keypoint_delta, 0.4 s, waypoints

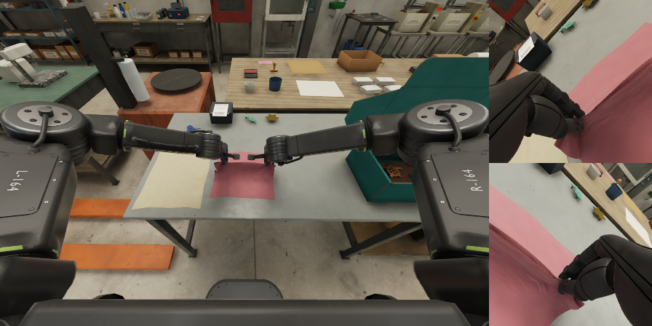R 90 500 418, 0 100 0, 6 0 100, 0, tips 12 33 105, 18 44 106, 3 43 106, -11 38 102, -23 40 92. L -82 500 428, 0 100 0, -6 0 -100, 0, tips 13 -30 105, 21 -41 105, 6 -42 106, -9 -36 47, -18 -35 43. Base. Head 0 50. Camera 573, 0 77 64, 100 0 0

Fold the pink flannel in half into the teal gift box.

R500446485501500501500500501t507543470i496475485m501486492r500500500l500500500 L500447482499499499499499499t507456471i490521487m496521485r500500500l500500500 B500500500 E501500
